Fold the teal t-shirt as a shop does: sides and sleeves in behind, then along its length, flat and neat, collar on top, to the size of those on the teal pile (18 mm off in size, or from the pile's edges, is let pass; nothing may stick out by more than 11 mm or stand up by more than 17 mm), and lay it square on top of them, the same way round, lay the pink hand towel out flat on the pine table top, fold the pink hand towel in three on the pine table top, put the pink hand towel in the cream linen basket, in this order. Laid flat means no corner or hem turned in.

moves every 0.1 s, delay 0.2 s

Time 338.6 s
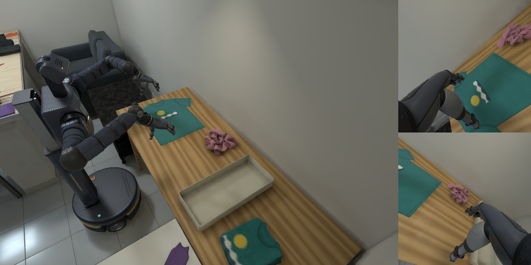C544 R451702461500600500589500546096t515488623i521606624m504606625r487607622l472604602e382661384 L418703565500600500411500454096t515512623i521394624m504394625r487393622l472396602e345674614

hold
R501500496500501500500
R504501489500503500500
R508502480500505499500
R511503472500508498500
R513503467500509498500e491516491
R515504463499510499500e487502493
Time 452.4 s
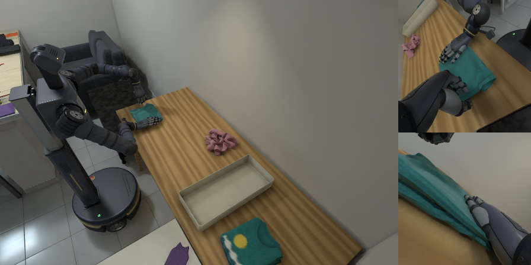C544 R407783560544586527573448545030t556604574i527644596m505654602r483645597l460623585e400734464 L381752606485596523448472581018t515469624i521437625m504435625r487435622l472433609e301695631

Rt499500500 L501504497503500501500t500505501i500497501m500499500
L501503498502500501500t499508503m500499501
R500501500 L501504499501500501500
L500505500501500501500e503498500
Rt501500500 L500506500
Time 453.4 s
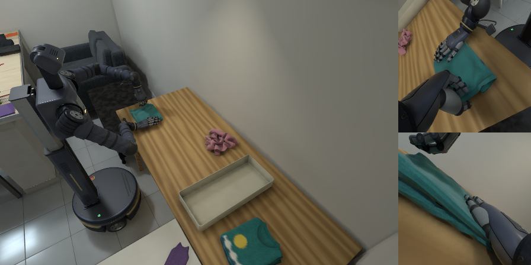C544 R407783560544586527573448545030t556604574i527644596m505654602r483645597l460623585e400734464 L381757605481594529450466579019t515470625i521436625m504436625r487436622l472433609e305696631

L500505501
L500503500
L500502500
hold
hold
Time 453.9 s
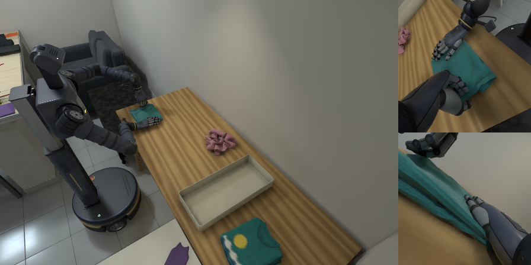C544 R407783560544586527573448545030t556604574i527644596m505654601r483645597l460623585e400734464 L381760605481594529449466579019t515470625i521436625m504436625r487436622l472433609e305697630

hold
L500502500
L500505500
L500508500
Rt500500501 L500509500
L500508500
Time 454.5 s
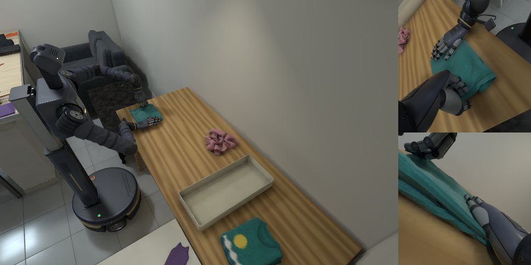C544 R407783560544586527573448545030t556604574i527644596m505654601r483645597l460623585e400734464 L381761605482594529449466579019t515470625i521436625m504436625r487436622l472433609e305698630

L500506499
R501501499 L502503497
L503501496
L504500494
L505499492
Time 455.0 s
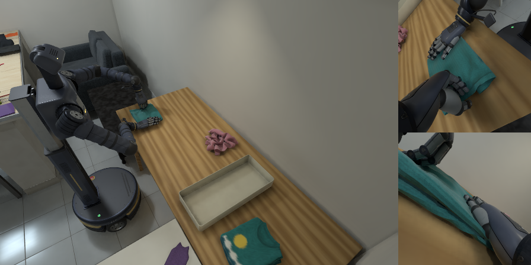C544 R407783560544586527573448545030t557603575i527644596m505654601r483645597l460623585e400734464 L381765605481594528449466579019t515470625i521436625m504436625r487436622l472433609e305699630

L505499492
Rt499500500 L505500493
L504500495
L502499497
Rt498501500 L501499498
